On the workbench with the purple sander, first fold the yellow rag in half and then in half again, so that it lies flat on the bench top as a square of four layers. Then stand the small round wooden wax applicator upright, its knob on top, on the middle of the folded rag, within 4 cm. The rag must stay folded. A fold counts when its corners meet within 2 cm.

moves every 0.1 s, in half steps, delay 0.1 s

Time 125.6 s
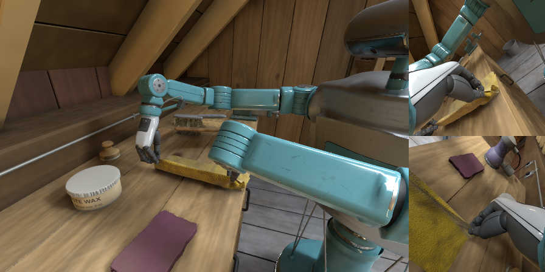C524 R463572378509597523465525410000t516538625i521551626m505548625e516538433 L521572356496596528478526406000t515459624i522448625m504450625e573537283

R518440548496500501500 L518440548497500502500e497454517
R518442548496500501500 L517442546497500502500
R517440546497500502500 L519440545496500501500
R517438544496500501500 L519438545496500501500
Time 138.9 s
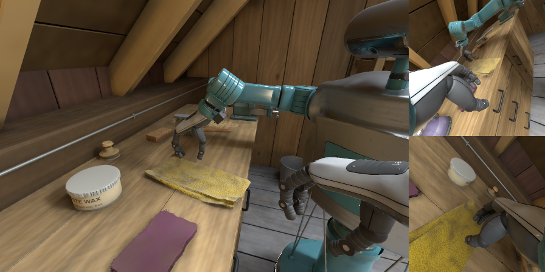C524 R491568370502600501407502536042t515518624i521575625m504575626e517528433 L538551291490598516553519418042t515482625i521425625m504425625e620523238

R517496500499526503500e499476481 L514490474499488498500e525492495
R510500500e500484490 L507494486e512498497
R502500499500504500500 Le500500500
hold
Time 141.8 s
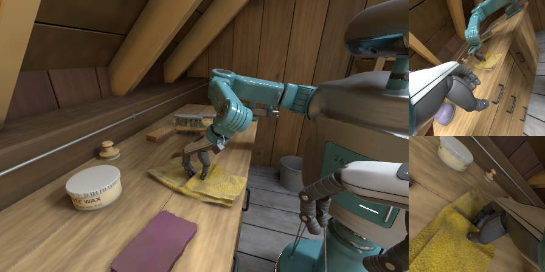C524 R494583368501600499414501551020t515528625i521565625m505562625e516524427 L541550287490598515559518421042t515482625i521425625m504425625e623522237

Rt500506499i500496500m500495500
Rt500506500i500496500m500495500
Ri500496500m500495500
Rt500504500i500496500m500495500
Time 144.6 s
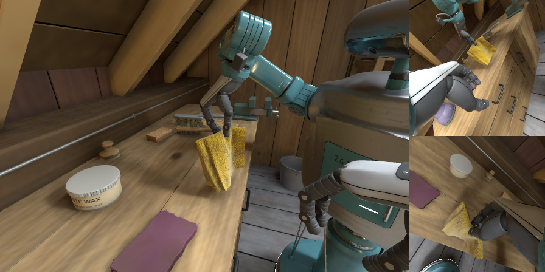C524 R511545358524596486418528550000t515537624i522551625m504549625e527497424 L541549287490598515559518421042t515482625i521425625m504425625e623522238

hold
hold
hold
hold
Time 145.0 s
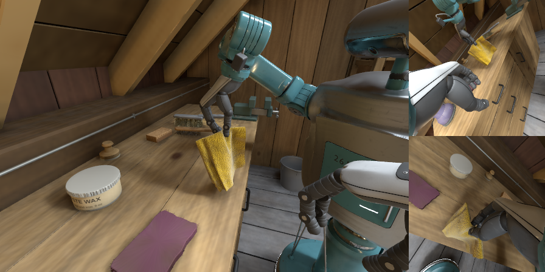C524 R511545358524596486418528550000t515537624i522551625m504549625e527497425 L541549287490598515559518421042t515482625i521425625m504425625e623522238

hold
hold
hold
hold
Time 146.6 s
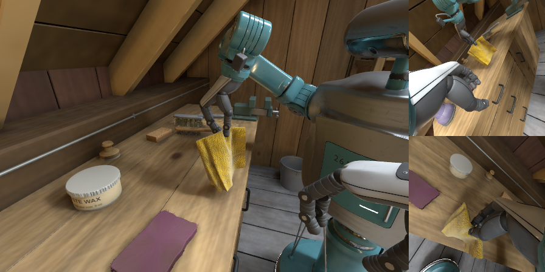C524 R511545358524596486418528550000t515537624i522551625m504549625e527497425 L541549287490598515559518421042t515482625i521425625m504425625e623522238

hold
hold
hold
hold
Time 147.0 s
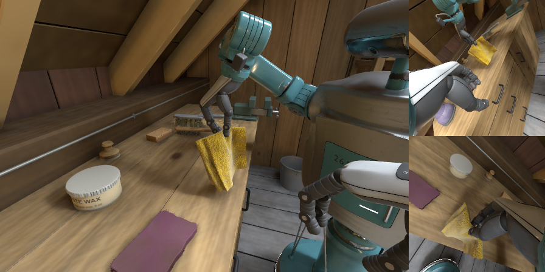C524 R511545358524596486418528550000t515537624i522551625m504549625e527497425 L541549287490598515559518421042t515482625i521425625m504425625e623522238

hold
hold
R493516504496496498500
R487534509491490494500
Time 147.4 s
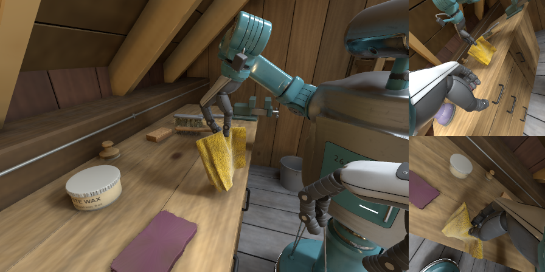C524 R511545358524596486418528549000t515537624i522551625m504549625e526498425 L541549287490598515559518421042t515482625i521425625m504425625e623522238

R482546512489488491500
R477548513487486492500
R471542517484480491500
R464534522481478489500
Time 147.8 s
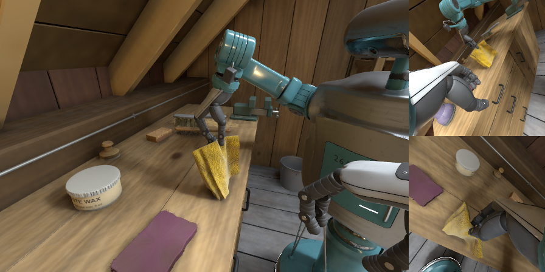C524 R507555360532593480415537538000t515537624i522551625m504549625e523507434 L541549286490598515559518421042t515482625i521425625m504425625e623522237

R461524524478476489500
R461518524478476489500
R461516524476476490500
R460514522476476490500
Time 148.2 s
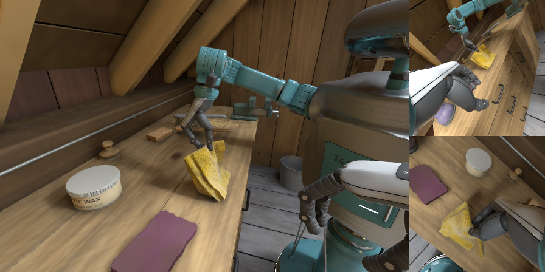C524 R499559365544586473414549516000t515537624i522551625m504549625e523516445 L541549287490598515559518421042t515482625i521425625m504425625e623522237

R466512521480478492500
R472510516484484494500
R485506510491492497500
R495502503
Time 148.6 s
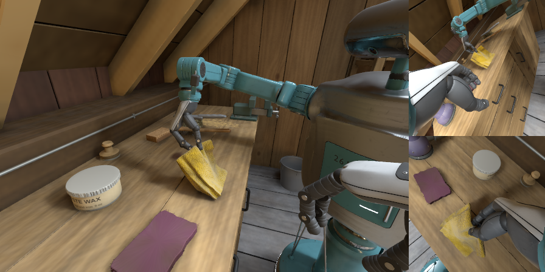C524 R493562369553579468416555497000t515537624i522551625m504549625e524522449 L541549287490598515559518421042t515482625i521425625m504425625e623522237

Re500490500
hold
hold
hold
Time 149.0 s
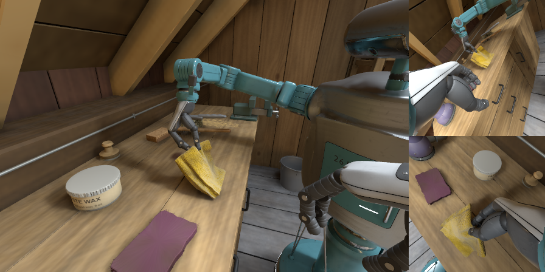C524 R493562369553579468416555496000t515537624i522551625m504549625e524520449 L541549287490598515559518421042t515482625i521425625m504425625e623522237

hold
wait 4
R493502500497486499500
R484502501496474498500
R479502502494468499500
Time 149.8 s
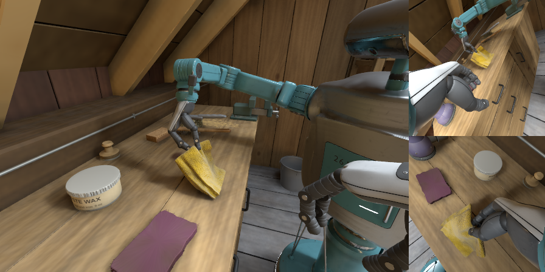C524 R492562369555578471417555490000t515537624i522551625m504549625e523521448 L541549287490598515559518421042t515482625i521425625m504425625e623522237

R478502503493466500500
R475506505493464500500
R472514505494468502500
R470522506493476504500
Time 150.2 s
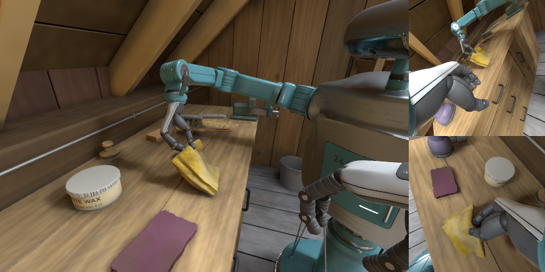C524 R487563370561577482423554467000t515537624i522551625m504549625e521524444 L541549287490598515559518421042t515482625i521425625m504425625e623522237

R467528508494486506500
R470532509497490509500
R471534507499494513500
R475536505502496521500
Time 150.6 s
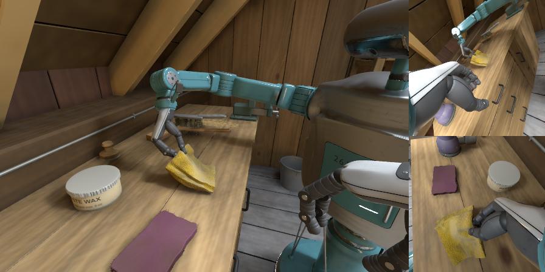C524 R480569372559580486424549457000t515537624i522551625m504549625e520527442 L541549287490598515559518421042t515482625i521425625m504425625e623522237

R479538505506498530500
R486536505508500533500e511496524
R491534504508502533500e510496522
R494528502507500532500
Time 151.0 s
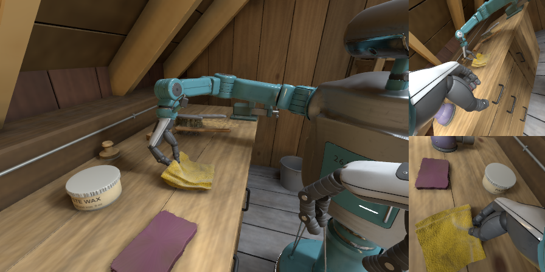C524 R475577373541591490416534458000t516537624i522551625m504549625e522528446 L541549287490598515559518421042t515482625i521425625m504425625e623522238

R496526501505500525500
R497514499505500514500
hold
R500500500500500500500t501517494
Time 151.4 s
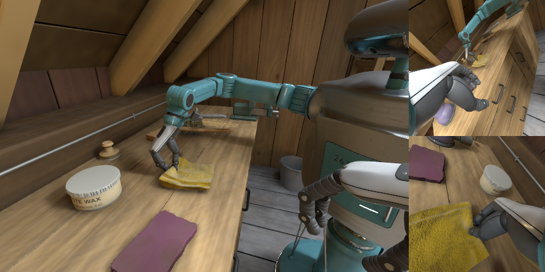C524 R474582374527596494412522459000t516537624i522551625m504549625e522528448 L541550287490598515559518421042t515482625i521425625m504425625e623522238

hold
Ri498489496
R498500501t501508497i499499499m500503500
R494500502t500490500i500516501m500515500
R492500503t500478500i501526500m501527501
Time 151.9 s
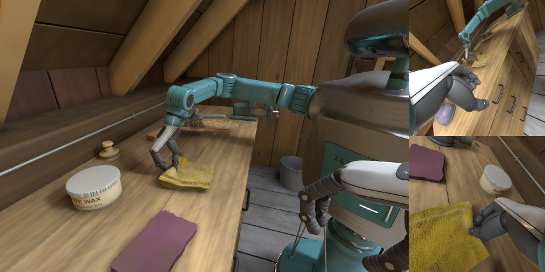C524 R474582374527596494412522459000t515538624i521553626m503551625e522528448 L541549287490598515559518421042t515482625i521425625m504425625e623522238

R494500502t500475501i500522500m501527500
R493500500t500484500i500516499
R491496501
R497480502502508506500i500503500m500505500
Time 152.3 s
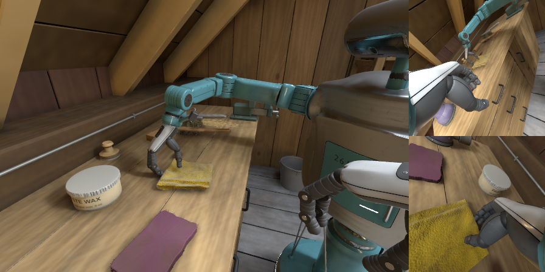C524 R472582374527596494412522459049t515514625i521578625m504578625e522528448 L541549287490598515559518421042t515482625i521425625m504425625e623522238

R503460501503516512500i500501500
R503442501505524518500m499500500
R495436503505528521500m500499500
R474442515506530523500
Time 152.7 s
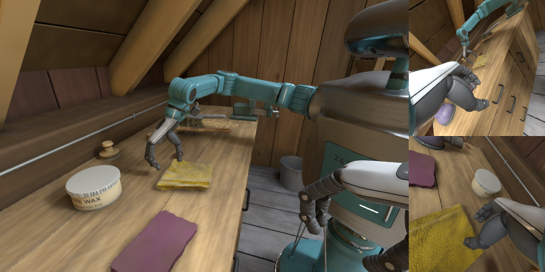C524 R472572374516598493405514472053t515513624i521580625m504581625e523524449 L541549287490598515559518421042t515482625i521425625m504425625e623522238

R449456528506530523500e500474490
R425472539507528522500
R409484544506528520500
R404490548506528520500
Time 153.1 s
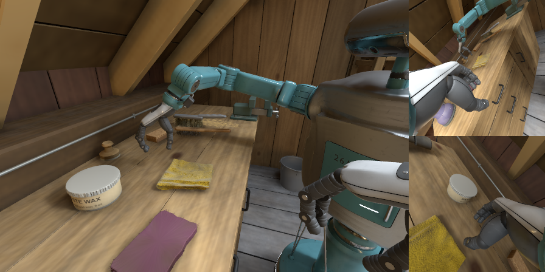C524 R459564381499600496400499493053t515513624i521580625m504581625e523521446 L541549287490598515559518421042t515482625i521425625m504425625e623522238

R404490548506526523500
R404490548506526523500
R404492548505526521500
R407492544506526520500e485502452
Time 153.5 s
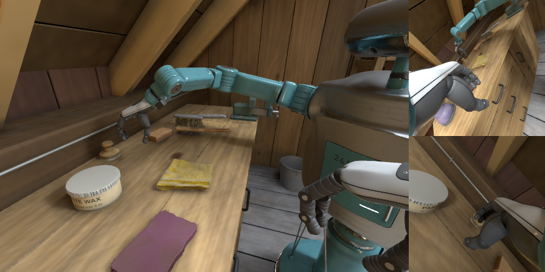C524 R437562392484599502402484513053t515513624i521581625m504581625e520522440 L541549287490598515559518421042t515482625i521425625m504425625e623522238

R413492539506524520500e486500447
R429490534504520517500
R447494526503514512500
R470498513503508508500
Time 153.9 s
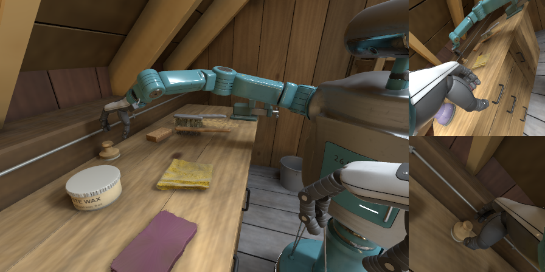C524 R420560400473596508408472528053t515513624i521581625m504581625e517523429 L541549287490598515559518421042t515482625i521425625m504425625e623522238

R488500503
hold
hold
L490502521501488504500
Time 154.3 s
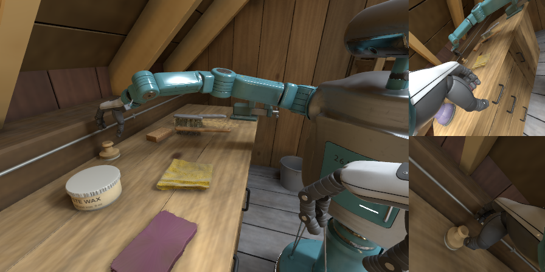C524 R418559401471595510410469530053t515513624i521581625m504581625e517523428 L541549287490598515559518421042t515482625i521425625m504425625e623522238

L477506545501478509500
L469508565503470515500
L462508576504464517500
L463508578507462517500e479452522
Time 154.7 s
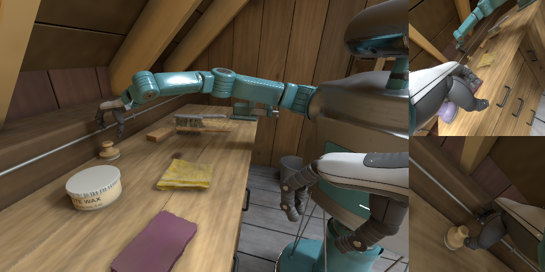C524 R418560401471595510410469530053t515513624i521581625m504581625e517523428 L535551297480597513570524433042t515482625i521425625m504425625e621519239

L465508577507464517500e469448529
L466508578504466517500e449478528
L464508580505464518500
L460510580508460519500
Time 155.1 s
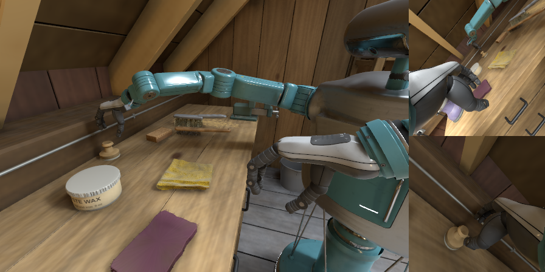C524 R418559401471595510410469530053t515513624i521581625m504581625e517523428 L527553313466594509582534454042t515482625i521425625m504425625e611513245

L456508588509458520500
L453510595507456522500
L451518599507456522500e384520610
L451526599506458520500e393522631
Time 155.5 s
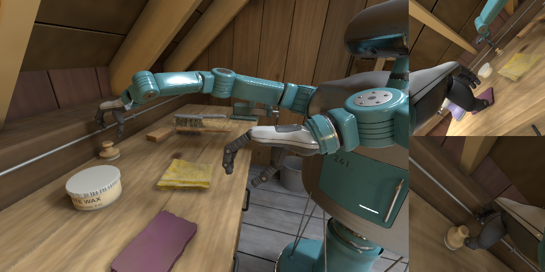C524 R418559401471595510410469530053t515513624i521581625m504581625e517523428 L517555332452587501586548483042t515482625i521425625m504425625e587518263

L450534597505460518500e408530639
L453536595505462518500e424560641
L457538587504466517500e443590630
L461536575503472515500e465598616
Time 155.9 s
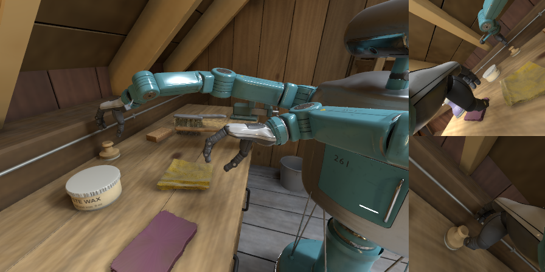C524 R418559401471595510410469530053t515513624i521581625m504581625e517523428 L507562353442581490580559509042t515482625i521425625m504425625e571530292

L469530557502478511500e482578594
L479522541501484509500e494554569
L489512519501490504500
hold
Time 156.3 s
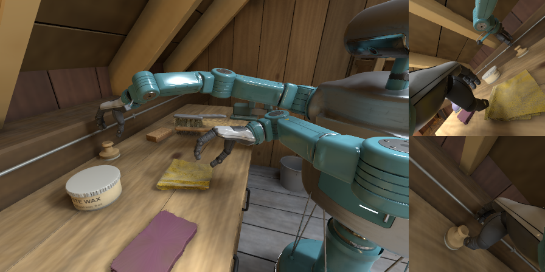C524 R418560401471595510410469530053t515513624i521581625m504581625e517523428 L501567364438577482573564521042t515482625i521425625m504425625e569542307

hold
hold
hold
R522500493501490497500t500499500i500501500m500501500 L508500487493506504500e502512477
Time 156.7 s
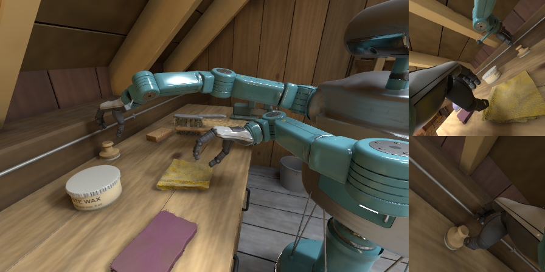C524 R418560401471595510410469530053t515513624i521581625m504581625e517523428 L501567364438576482573564522042t515482625i521425625m504425625e569542307

R544500483501478494500 L518500473490512510500e505522453
R564498476503468493500 L527498462486516515500e508524437
R575500471503462491500 L530498455482520520500e513524426
R581500470503460491500 L532500452479520519500e520528419
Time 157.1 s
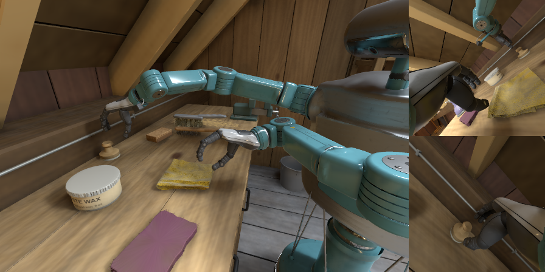C524 R428559397473596507405472513054t515512624i521581625m504582625e520522441 L505566358430569482569572510042t515482625i521425625m504425625e570547295

R584498467502458489500 L536500449479520519500e528534416
R587498468504456488500 L536500449480522521500e534528414
R584500467504456488500 L535500448480522521500
R584502467504458488500 L531500450479520519500
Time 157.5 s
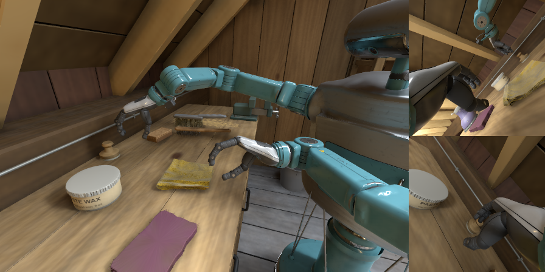C524 R446559390479598502404480482054t515512624i521581625m504582625e526522453 L512566347418555484557581488042t515482625i521425625m504425625e577551276

R587502468504458488500 L531498453479520519500
R590508466504456488500 L526498460484518516500
R591514463502456489500 L519500468489512512500e529484457
R593524463502458489500 L511500481493506507500
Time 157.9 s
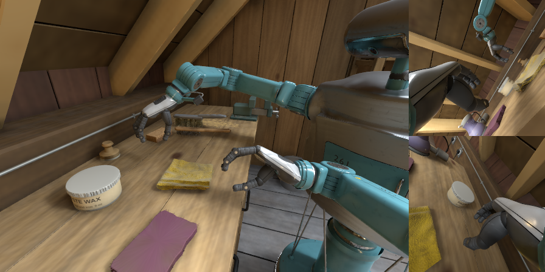C524 R465561383486599499413488452054t515512624i521581625m504582625e529524459 L518565338410542490543585470042t515482625i521425625m504425625e584548263

R595530462505460489500e507504514 L506500491497504502500
R595534462505460489500e504504509
R595534462502460489500e503504508 L499500498500500500500
R587534465502464489500
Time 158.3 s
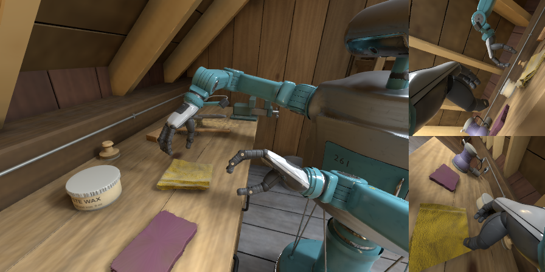C524 R486567375493600499431495428054t515512624i521581625m504582625e531525461 L519565336409540491540585467042t515482625i521425625m504425625e586547262

R576528470503468491500
R563522475503474493500
R545516481501482494500
R522508490
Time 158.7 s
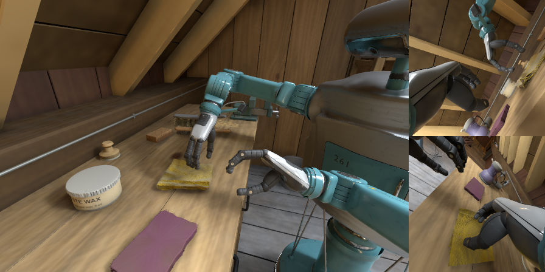C524 R501573369499600500447500415054t515512624i521581625m504582625e530526460 L519565336409540491540585467042t515482625i521425625m504425625e586547262

R507502496499496498500
hold
R498500501500500500500
R498502501500502500500t500503500i500497500m500498500
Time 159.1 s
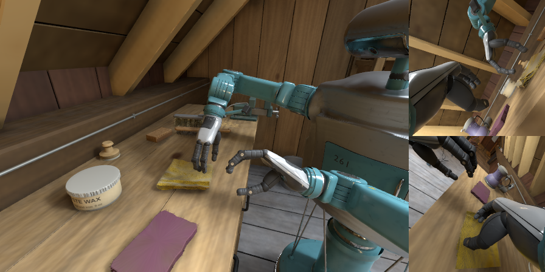C524 R503573368500600500450500413054t515512624i521581625m504582625e530526460 L519565336409540491540585467042t515482625i521425625m504425625e586547262

R495502503500508500500i500499500m500499500
R489504505500514500500t500508500i500496500m500498500
R483506507500522500500t499500500i500499500m499500500
R478508507500526500500t500505500i500495500m500498500
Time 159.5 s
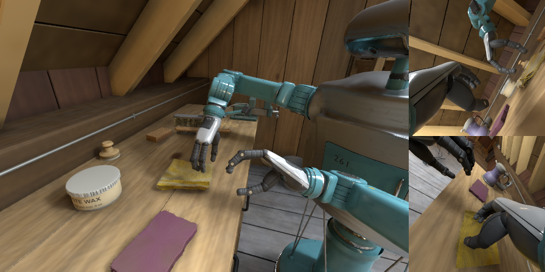C524 R502574368500600500444500417047t515517624i521579625m504580625e530526460 L519565336409540491540585467042t515482625i521425625m504425625e586547262

R475508510500530500500t500499500i500499500
R472508512500534500500t500503500i500498500
R470508513500536500500t500498500i500501500m500498500e495490489
R472508512500536500500t500499500
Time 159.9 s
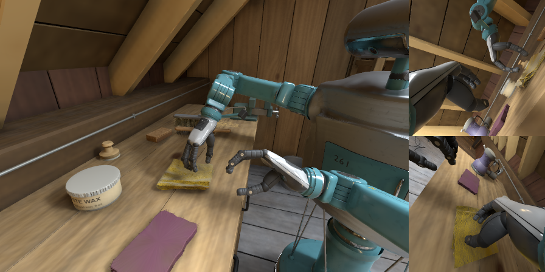C524 R496576371500600500426500433044t515518624i521576625m504578625e529525459 L519565336409540491540585467042t515482625i521425625m504425625e586547262

R473506511501534502500
R476510511501530502500
R481518508500524500500
R487528506500518500500
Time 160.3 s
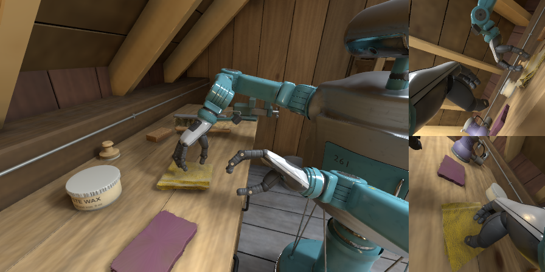C524 R491578373500600500412500452045t515517624i521577625m504577625e527525457 L519565336409540491540585467042t515482625i521425625m504425625e586547262

R492530503500510500500
R498526501
R500516500
hold
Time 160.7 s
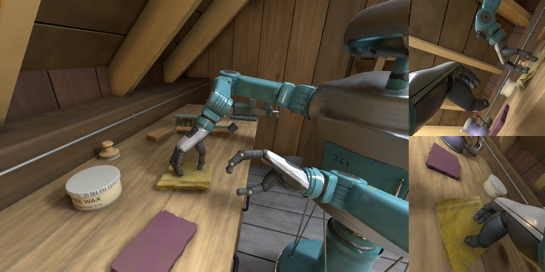C524 R489583374500600500409500458045t515517624i521577625m504577625e527527456 L519565336409540491540585467042t515482625i521425625m504425625e586547262

hold
hold
R501506509m500501501
R503506519
R506506530502500499500
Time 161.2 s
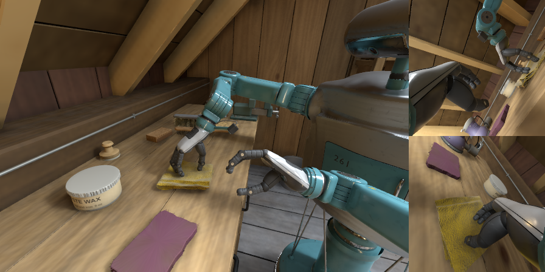C524 R489583374500600500409500458045t516517624i521577625m504577625e528527458 L519565336409540491540585467042t515482625i521425625m504425625e586547262

R506506537t499499500
R506506542
R506506542t499498500
R506506542
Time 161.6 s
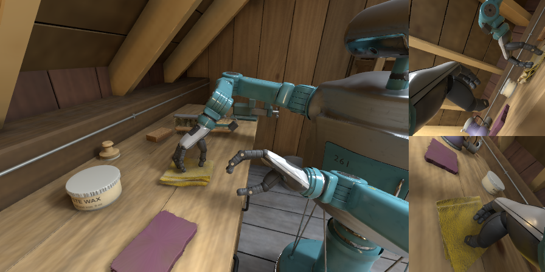C524 R490583382500600500409500458045t516517624i521577625m504577625e532530464 L519565336409540491540585467042t515482625i521425625m504425625e586547262

R506506542
R506506537
R506506530
hold
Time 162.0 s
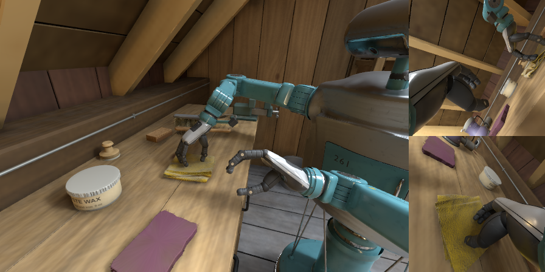C524 R492583389500600500409500458046t516517624i521577625m504577625e537532470 L519565336409540491540585467042t515482625i521425625m504425625e586547262

R501506509t499498500
Rm499500500
hold
Rt499499500i500499500
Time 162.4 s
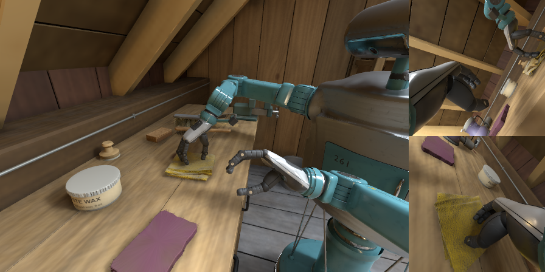C524 R492583391500600500409500458046t515516624i521577625m504577625e538532471 L519565336409540491540585467042t515482625i521425625m504425625e586547262

R501504502
R501484502502496499500
R502464499500492500500m500501500
R505462487500478500500
R509476474500464500500t500501500m501500500
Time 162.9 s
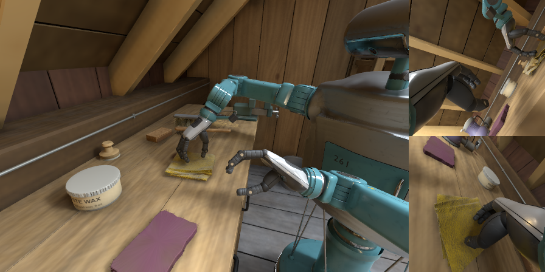C524 R492578390500600500411500454046t515516624i521577625m503578625e538531471 L519565336409540491540585467042t515482625i521425625m504425625e586547262

R512490468500456500500i500501500e494490494
R515496466500454500500e492488491
R516498463500452500500
R514500464500452500500
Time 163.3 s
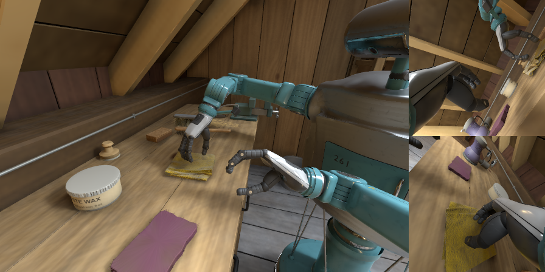C524 R495576383500600501431501428046t515516624i521577625m504577625e536529469 L519565336409540491540585467042t515482625i521425625m504425625e586547262

R514500464499454498500
R515498466499454498500
R514498467500456500500
R511500471500460500500
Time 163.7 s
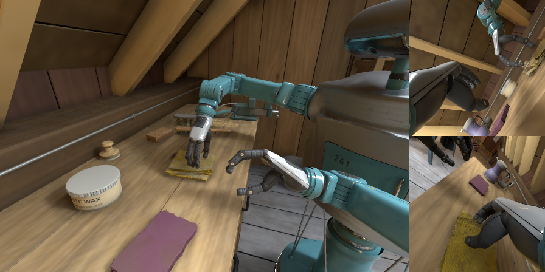C524 R498576376500600501459501409046t515516624i521577625m504577625e533528464 L519565336409540491540585467042t515482625i521425625m504425625e586547262

R510500476500468500500
R508500483500476500500
R503500491500488500500
R501500497500496500500
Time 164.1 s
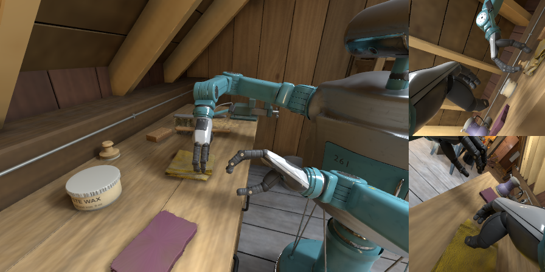C524 R500576371500600501480501402046t515516624i521577625m504577625e530528461 L519565336409540491540585467042t515482625i521425625m504425625e586547262

hold
hold
R500506500t500503500i500497500m500497500
R500512500t500505500i500495500m500495500
